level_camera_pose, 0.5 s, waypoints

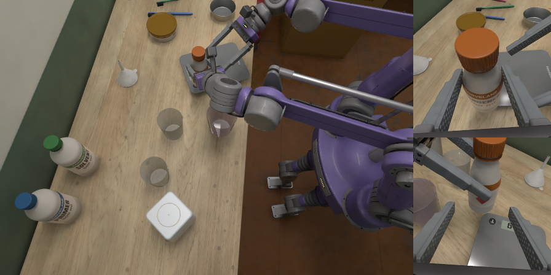R 31 670 541, -72 54 -43, -51 0 86, 80. L -27 665 512, -30 53 79, 94 0 35, 56. Camera 846, 0 93 37, 100 0 0
R508667385428554457449500586080 L493666378470553579594500535056

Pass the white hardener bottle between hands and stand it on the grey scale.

R502672382427553456449501586080 L493666378470553579594500535053
